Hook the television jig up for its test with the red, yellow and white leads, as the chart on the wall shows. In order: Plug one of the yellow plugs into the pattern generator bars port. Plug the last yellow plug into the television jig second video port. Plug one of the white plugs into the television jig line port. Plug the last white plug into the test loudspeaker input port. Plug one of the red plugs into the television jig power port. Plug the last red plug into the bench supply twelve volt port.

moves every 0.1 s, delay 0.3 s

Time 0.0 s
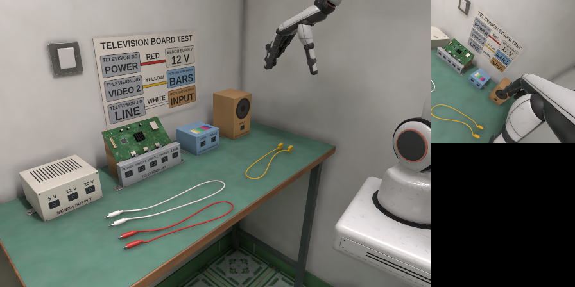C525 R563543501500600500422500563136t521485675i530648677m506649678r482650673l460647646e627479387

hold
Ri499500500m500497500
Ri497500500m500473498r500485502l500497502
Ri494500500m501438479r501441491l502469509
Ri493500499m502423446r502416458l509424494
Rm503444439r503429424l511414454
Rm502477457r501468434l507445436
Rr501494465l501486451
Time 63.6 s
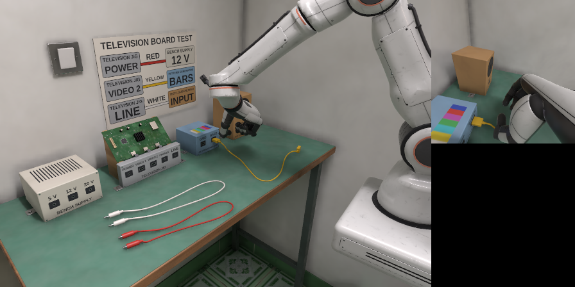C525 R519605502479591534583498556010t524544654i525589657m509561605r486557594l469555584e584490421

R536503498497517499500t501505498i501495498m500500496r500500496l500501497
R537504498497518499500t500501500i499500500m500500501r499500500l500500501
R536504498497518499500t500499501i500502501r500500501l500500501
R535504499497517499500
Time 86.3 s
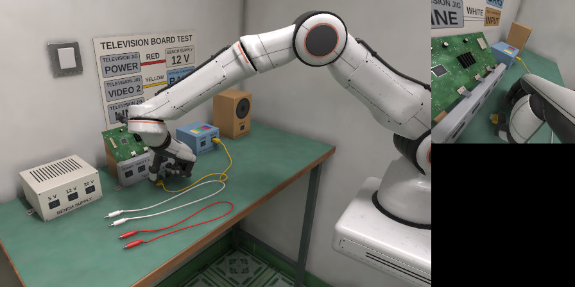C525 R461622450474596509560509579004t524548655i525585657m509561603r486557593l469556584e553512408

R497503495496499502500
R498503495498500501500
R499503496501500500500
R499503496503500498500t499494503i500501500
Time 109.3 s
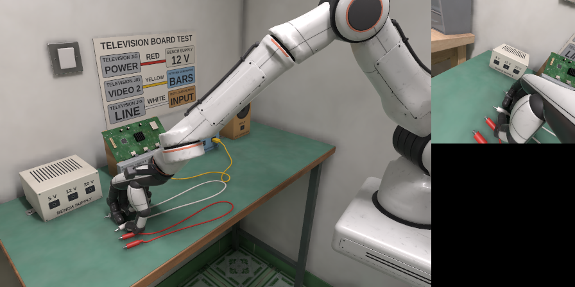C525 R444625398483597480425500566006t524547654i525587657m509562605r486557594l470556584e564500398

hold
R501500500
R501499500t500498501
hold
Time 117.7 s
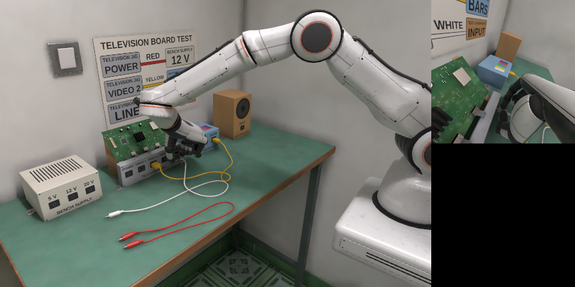C525 R471616475480596520572500570000t522553654i528578657m509564589r485561580l469559572e555512416

R495499506
hold
Rt507516492
hold
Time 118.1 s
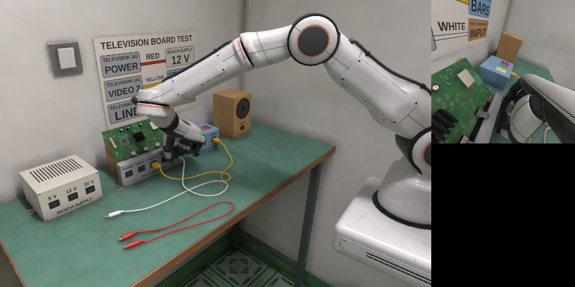C525 R469616476481596520572500569000t521554654i527578657m509564589r485561580l469559572e553514417

hold
R500499502
R501499500
R502500500
R502500499
hold
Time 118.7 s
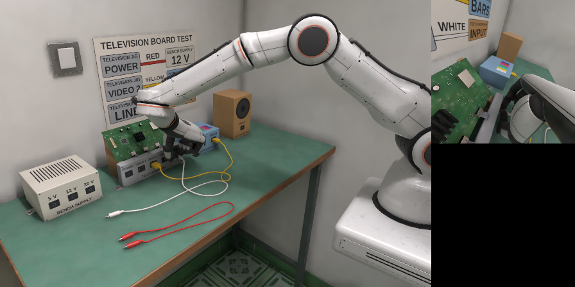C525 R469616476481596520572500569000t522553654i527578657m509564589r485561580l469559572e554513417

hold
R502500500t503509496i501492495
Rt499500500i500499500
Rt500499500i500501500
Rt500498500i500502500
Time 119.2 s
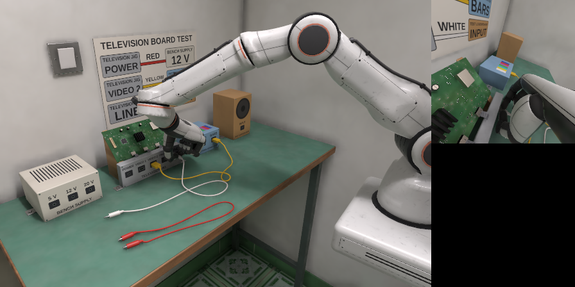C525 R470616476481596520572500570000t523553654i527578657m509564589r485561580l469559572e554513417

Rt500498500i500502500
Rt500497500i500503500
Rt501491502i499510500m500499506r500497504l500500503
Rt501491501m500499508r501496505l500499505
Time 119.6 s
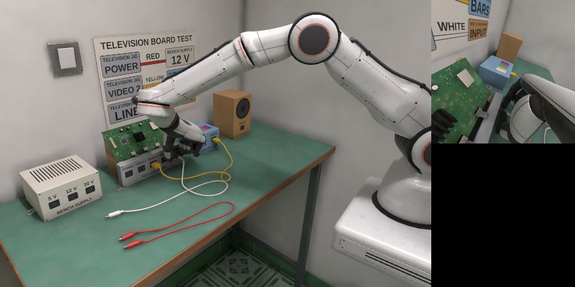C525 R470616476481596520572500570000t523551654i526579657m509564589r485561580l469559572e554513417

Rt501496500i498506500m500499508r500497509l502496506
Rt501501499i499500500m499500509r500499507l501498507
Rm499500508r500500506l500500504
Rm500500503l500501504
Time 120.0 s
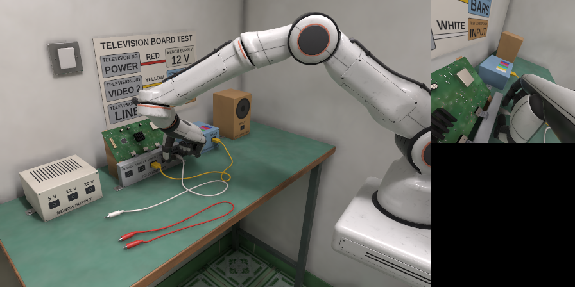C525 R470616476481596520572500570012t524543656i526589657m509563595r486558584l468558576e554513417

Rt500501500m500500503r500500503
Rl501499503
Rr500500502l501499501
R501496500l501499501
R501493499m500500501
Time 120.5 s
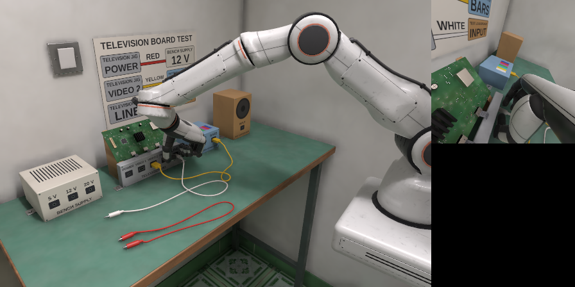C525 R470616476481596520572500570009t524545655i525588657m509562603r486557592l469557583e554513417

R502489496
R505486493
R508485489
R511485485
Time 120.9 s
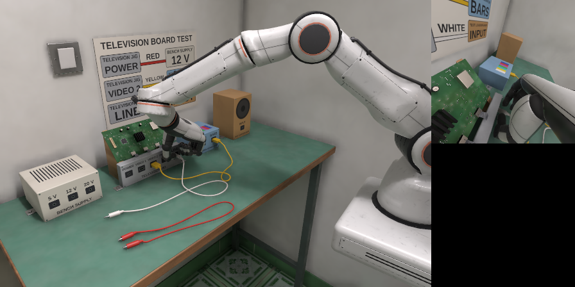C525 R470614475481596520572500570009t524545655i525588657m509562605r486557594l470555585e554512417

R510489486
R506494493
hold
hold
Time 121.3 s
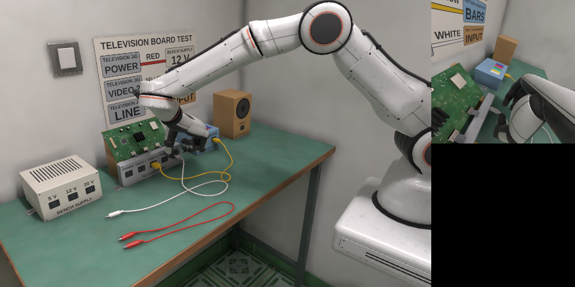C525 R473608470480596520572500570009t524545655i525588657m509562605r486557594l470555585e558507414

hold
hold
R499492493500496500500
R495487486500491500500
R492489478500487500500
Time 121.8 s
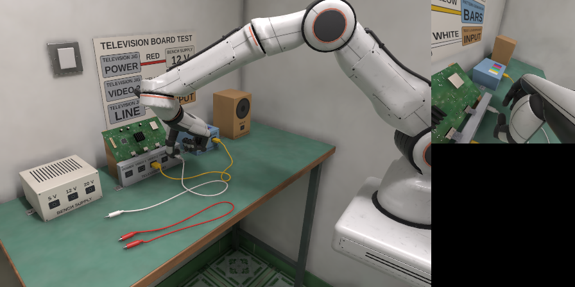C525 R474608469481596520572500570009t524545655i525588657m509562605r486557594l470555585e559506413

R490497474500484500500
R489501472500483500500
R488502472500482500500
R487502472499481500500
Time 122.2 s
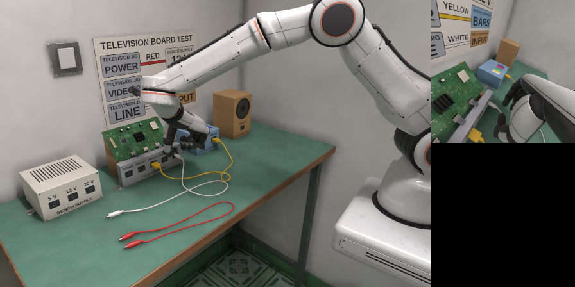C525 R472604463479596517563500578009t524545655i525588657m509562605r486557594l470555585e562503410

R486503472499481500500
R486502473499482501500
R485502473500482501500
R485502474500482500500
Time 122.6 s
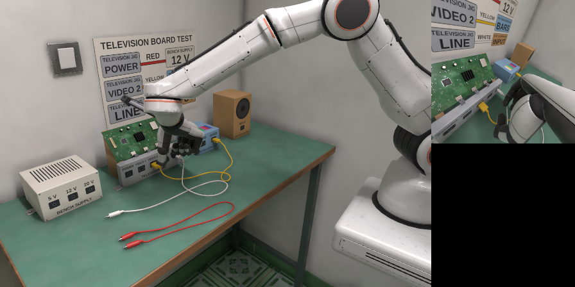C525 R466605452476596512543499590009t524545655i525588657m509562605r486557594l470555585e565500405

R485502474499482500500
R485501474499482501500
R485502474500481501500
R485503474500481501500
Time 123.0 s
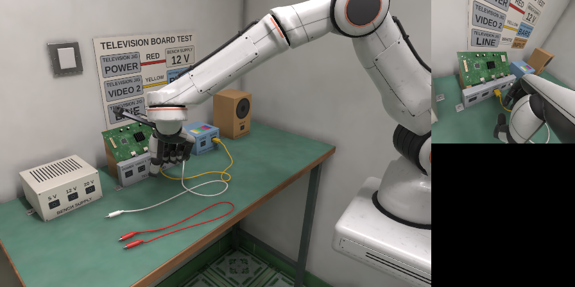C525 R460607440474596505517499599009t524545655i525588657m509562605r486557594l470555585e567498402

R485503474499482501500
R485503474499482500500
R485505473499482500500
R486506474499483501500
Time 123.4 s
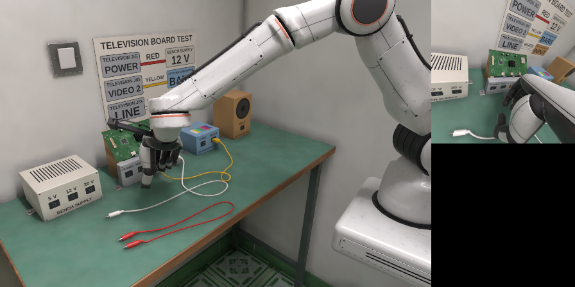C525 R452609426474597497485499599009t524545655i525588657m509562605r486557594l470555585e568497400

R488507477499484501500
R491509483500487501500
R494511488500491501500
R497507494
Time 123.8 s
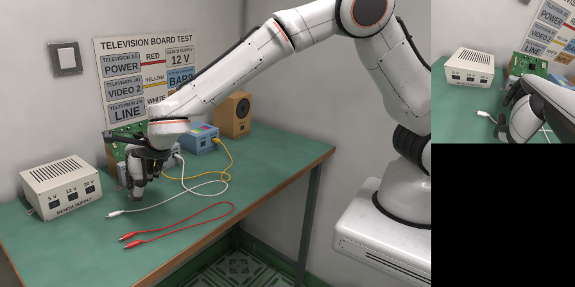C525 R445612414477597490460500591009t524545655i525588657m509562605r486557594l470555585e566498398

hold
hold
hold
hold
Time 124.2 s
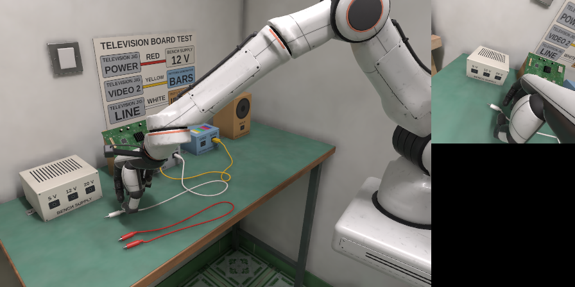C525 R442616408478597487447500585009t524545655i525588657m509562605r486557594l470555585e564500397

hold
hold
R495502501500499500500
R488506502
R487511503500499500500
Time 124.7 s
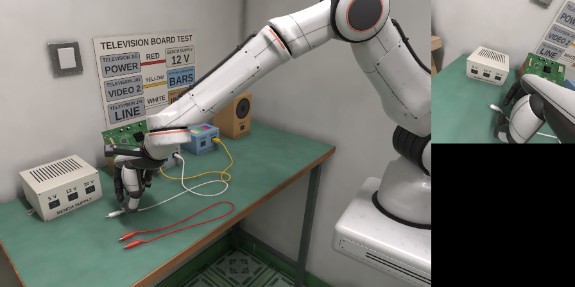C525 R442616408478597487447500585009t524545655i525588657m509562605r486557594l470555585e565500398

R490512503
R495512502
R499511500
R501510500
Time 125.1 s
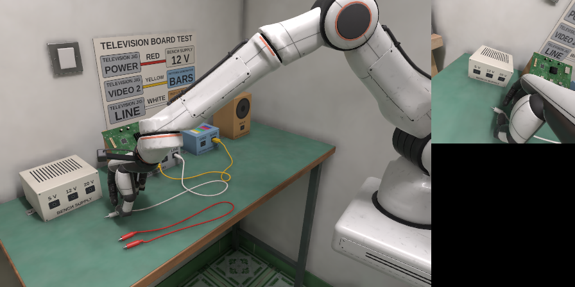C525 R437620409479597486446500584009t524545655i525588657m509562605r486557594l470555585e561503398

R501507500
hold
R502502500
hold
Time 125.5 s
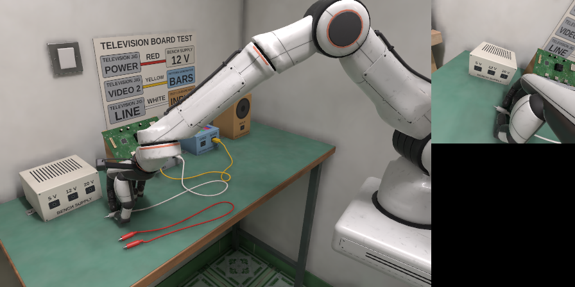C525 R436625409478597486446500584008t524545655i525588657m509562605r486557594l470555585e558507398

hold
Rt500504500i501495500
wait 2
Rt500503500i500495500
Rt500502501
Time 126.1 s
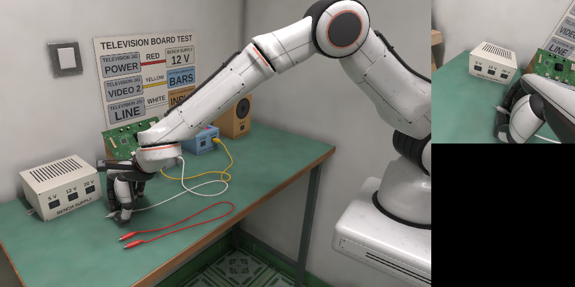C525 R435625409478597487446499584008t524546654i525587657m509562605r486557594l470555585e557507398

Rt500502501i500496501
Rt500503501i501496501
Rt500504500i499500500
Rt500500499i500499499
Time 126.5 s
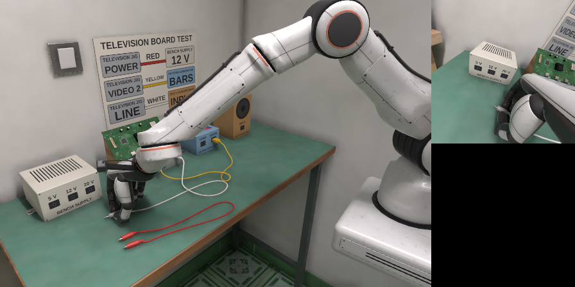C525 R435625409478597487446499584000t525550654i526581656m509562605r486557594l470555585e557507398

Rt500502499i500497498m500500498r500500498l500500498
Rt500502499i501495498m500499495r500500496l501500496
Rr500500496
Rt500503499m500500495r500500496l501501496
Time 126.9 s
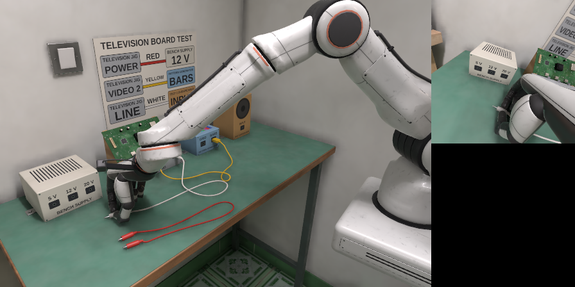C525 R436625409478597486446499584000t525551654i526580657m509562605r486557594l470555585e557507398

Rm500500495r500500496l501501496
hold
Rm500500496r500501496l500501497
Rm500500496r500501496l500501497
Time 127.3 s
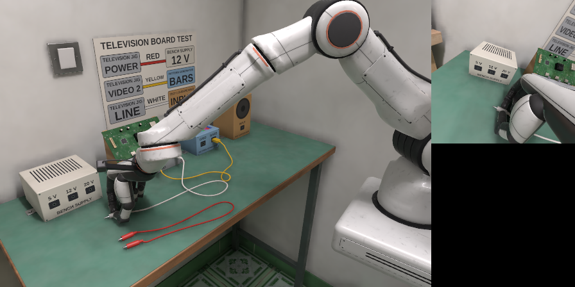C525 R435625409478597486446500584000t525551654i526578656m509561600r486557589l470556580e557507398

R502499501
R502497501m500501497r499501497l500501497
R502494500
R501490500i500498499m500502499r499502499l500501499
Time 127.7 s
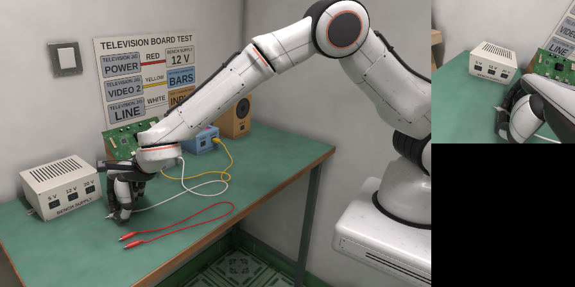C525 R435625409478597486446500584000t525551654i526578656m509561594r486557584l470557576e557507398

R501485500t500502500m500501501r500502501l500500502
R501482500m500500503r500501502l501499503
R501484500m500499504r500500503l501499503
R501491500
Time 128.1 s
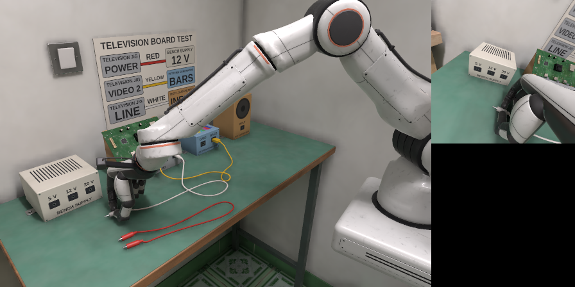C525 R436623409478597486446500584000t525551654i526578656m509563591r486558582l469558573e558506398

hold
hold
hold
hold
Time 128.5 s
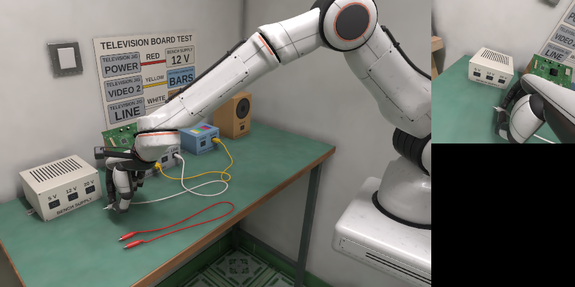C525 R436618409478597487446500584000t524551655i526579656m509562595r486559585l470557577e560504398

R511490504500501500500
R521481508500503500500
R531475513499506501500
R538476517499508500500
R541477521500510499500t501503498
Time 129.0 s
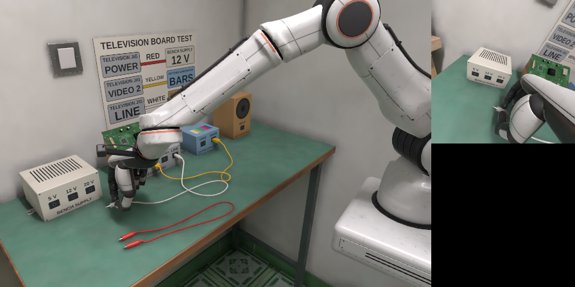C525 R438615410478597487447500585000t524551655i526579656m509562595r486559585l470558577e562502398

R543479522500511499500t501504498i501497499m500501499r500500499
R545481523500511499500m500501498r500501498l500500499
R545483524500512499500i501496499m500501497r500501497l500501498
R544485526500513499500m500501497r500501497l500501497
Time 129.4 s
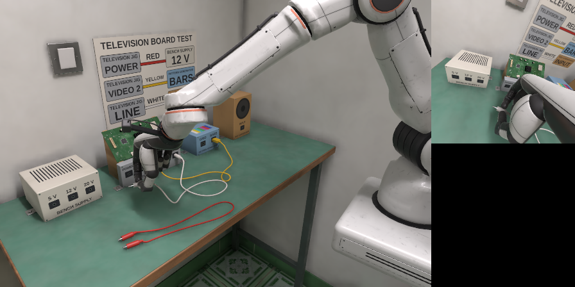C525 R454605418475596489459500591000t525551654i526579656m509562595r486559585l470558577e574492400

R543488528500513499500
R543490530500513499500t500504499i500496498m500500498r500501498
R543492531501513499500
R542494532501513498500
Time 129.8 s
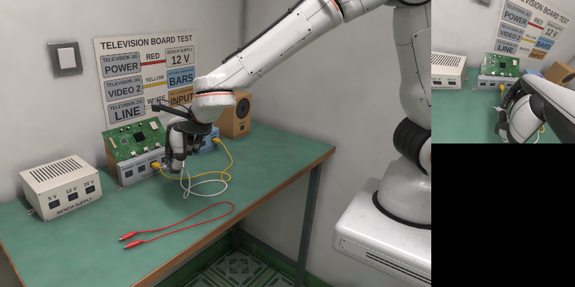C525 R472599429473596493475500597000t525551654i527578657m509564592r486560582l469558574e589485402

R540496532500513498500
R540499534500513499500
R539501535500514499500
R538502536501514499500
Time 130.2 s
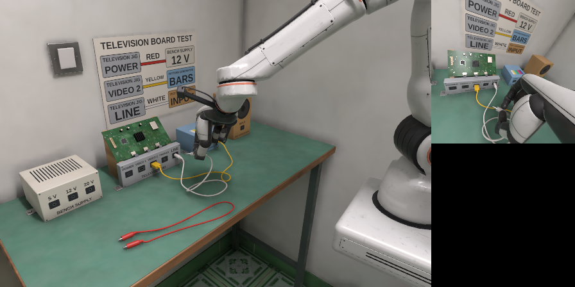C525 R490596443473596498494500600000t525552654i526578657m509563590r486561581l469559574e601481403

R537503537501514499500
R537505539501514499500
R535505539501513500500
R534507540501513499500
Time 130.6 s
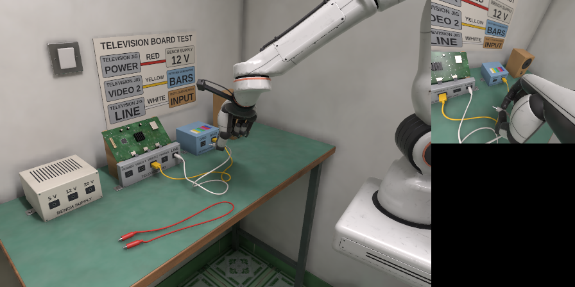C525 R507596459473596503514500599000t525552654i526578657m509563590r486561581l469559574e608480404

R531507540501513499500
R530509541501514499500
R529511543501514500500
R526512544501513500500
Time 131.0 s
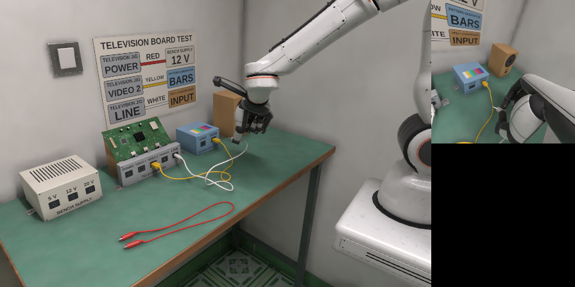C525 R521599476474596508532501595000t525552654i526578657m509563590r486561581l469559574e610479406

R524513545501513499500
R521513545501512499500
R518514546502512499500t501505498
R517515547502512500500
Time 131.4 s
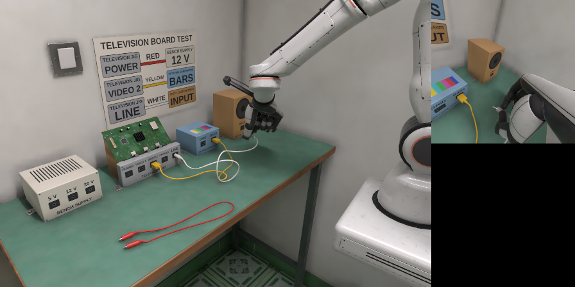C525 R533604495476596512550501587000t525552654i526578657m509563590r486561581l469559574e606480411

R514516547502512500500
R510514544501510500500
R505513541501508499500
R499510533502506499500
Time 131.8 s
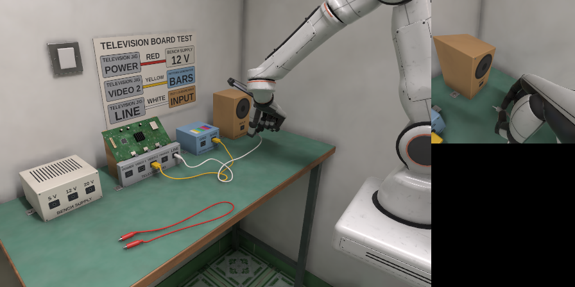C525 R540611515479596516564501577000t525552654i526578657m509563590r486561581l469559574e598484422

R495507523502504500500
R496502512
R499500504
Rt501504499
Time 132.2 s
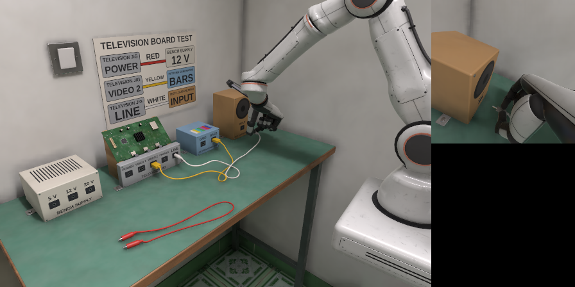C525 R541616531481597519572500569000t525552654i526578657m509563590r486561581l469559574e590491434

Rt500502499i500498499m500500502r499499501l501500501
Rm500499504r500499503l501499502
Rl501499503
Rm500500503r500499503
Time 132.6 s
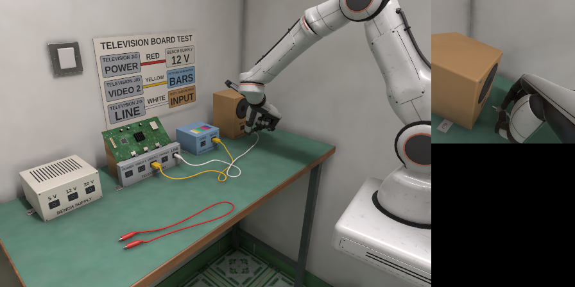C525 R540616533481596520573500569000t525552655i526578657m509563590r486561581l469559574e589493436

hold
Rm499500502l501500501
hold
hold
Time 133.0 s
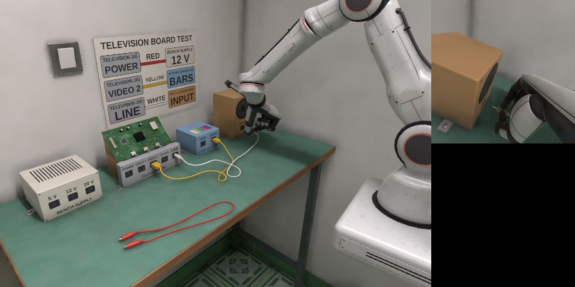C525 R540617533481596520573500569000t525552655i526578657m510562594r486559584l469557576e589493436

hold
hold
R500499499
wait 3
R499498502500498500500t501505498i501496498
R497498505500496500500i501495498m500501497r500501497l500501498
R495498507499496500500m500500496r500501496l500501497
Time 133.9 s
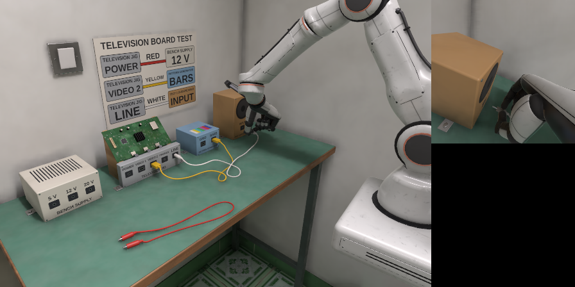C525 R540616533481596520573500569000t525552655i526578657m509562596r486559585l470557577e589493436

R494498508499497500500t501506497m500500496l500501497
R493498508m500501496r499501497l500501497
R494499506i501495497
R495499505501500500500
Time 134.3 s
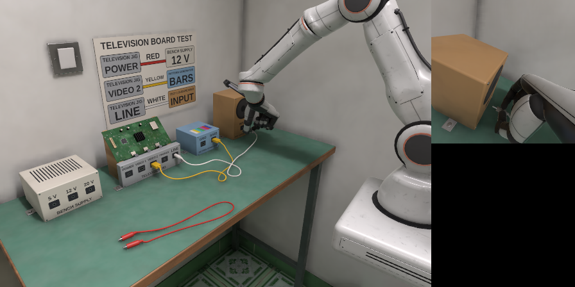C525 R538616536481596518569500572000t525552655i526578657m509563593r486560582l469558575e588493437

R496499504
R497499502
Ri501494497r500501499
Rt502507497i501493497
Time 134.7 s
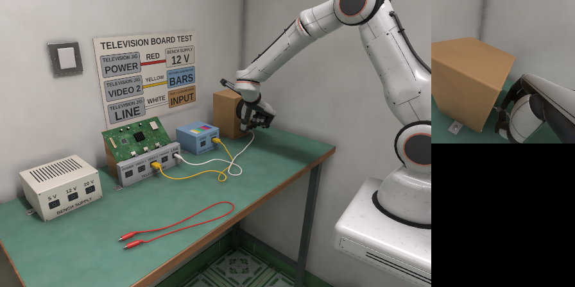C525 R535616538481597518569500573000t525552654i526578657m509564589r485560580l469559573e587495439

Rt502509496i501492496
Rt502510495i502490495
Rt502511495
Rt503514493i503486493
R498499502t503517492i503484491
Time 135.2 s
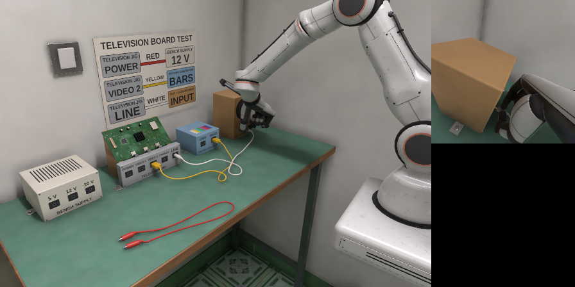C525 R535616539481596518569500573000t524552654i526578657m509564589r485561579l469559572e586496439

R497498503t503517491
R495498504i501484490
R493497504i498483489
R492497504
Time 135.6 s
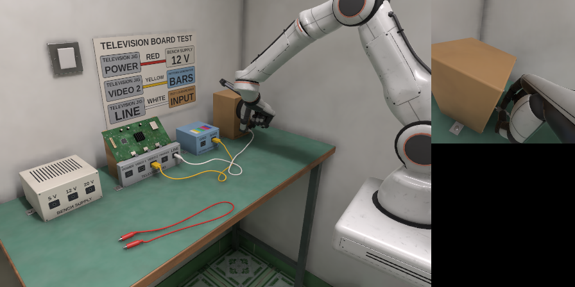C525 R535616539481596518569500573000t525553654i527578657m509564589r485561579l469559572e586496439

R494499504
R494499505
R493499505t507517491i501484490
hold
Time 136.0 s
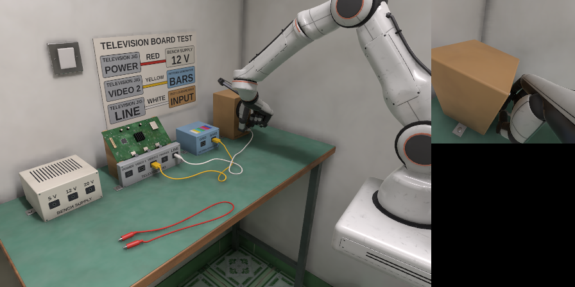C525 R533616540481597518569500572000t522553654i528577657m509564589r485561579l469559572e585497440

hold
R495499503
hold
hold
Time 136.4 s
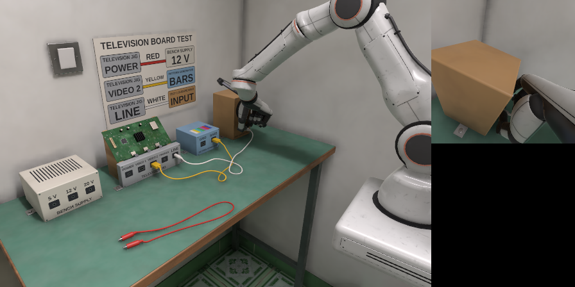C525 R533616541481597518569500572000t522553654i530578657m509564589r485561579l469559572e585497441

hold
R497499500t508517491i500483489
R500499498
R502499497
R503500497i503485492
hold
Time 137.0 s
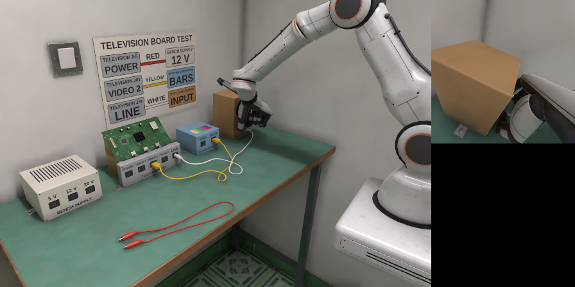C525 R533616541481596518569500572000t523553654i530578657m509564589r485561579l469559572e585497441

hold
hold
Rt502509496i501492496
Rt499500500i500499500
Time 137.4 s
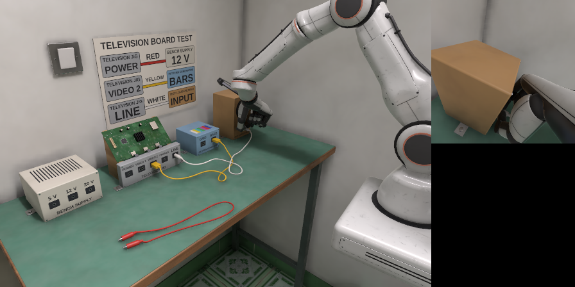C525 R533616540481596518568500573000t526552655i526577657m509564589r485561579l469559572e585497440

Rt500499500i500501500
Rt500498500i500502500
Rt500497500i500502500
Rt500497500i500503500
Rt499493500i498510500m500498504r500498505l501498504
